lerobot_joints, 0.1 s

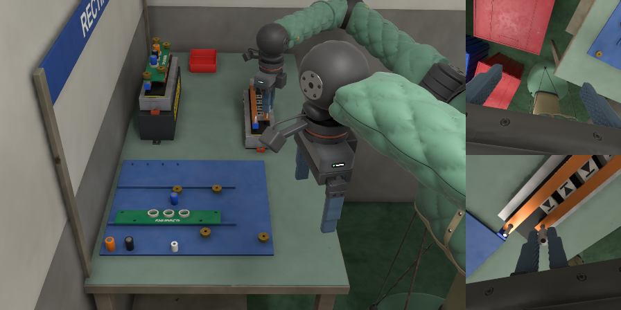R joints 116 89 -104 135 -81 98 -92, 487 -449 115, 0 0 -100, -66 -75 0, 13. L joints 135 50 -104 114 -56 97 -117, 607 208 368, 0 0 -100, 0 -100 0, 110. Torso joints 507. Base. Camera 853 729 876, -17 -77 -61, -98 21 2
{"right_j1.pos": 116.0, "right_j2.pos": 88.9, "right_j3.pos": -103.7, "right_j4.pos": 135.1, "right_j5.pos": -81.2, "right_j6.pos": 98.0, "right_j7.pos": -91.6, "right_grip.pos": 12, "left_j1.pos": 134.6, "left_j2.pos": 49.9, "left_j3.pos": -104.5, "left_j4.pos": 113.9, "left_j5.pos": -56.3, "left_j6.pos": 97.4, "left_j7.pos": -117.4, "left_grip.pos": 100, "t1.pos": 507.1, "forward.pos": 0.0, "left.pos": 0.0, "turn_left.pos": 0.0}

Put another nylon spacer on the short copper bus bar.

{"right_j1.pos": 115.9, "right_j2.pos": 88.9, "right_j3.pos": -103.8, "right_j4.pos": 135.1, "right_j5.pos": -81.3, "right_j6.pos": 97.9, "right_j7.pos": -91.7, "right_grip.pos": 0, "left_j1.pos": 134.6, "left_j2.pos": 49.8, "left_j3.pos": -104.5, "left_j4.pos": 113.8, "left_j5.pos": -56.3, "left_j6.pos": 97.4, "left_j7.pos": -117.4, "left_grip.pos": 100, "t1.pos": 507.1, "forward.pos": 0.0, "left.pos": 0.0, "turn_left.pos": 0.0}
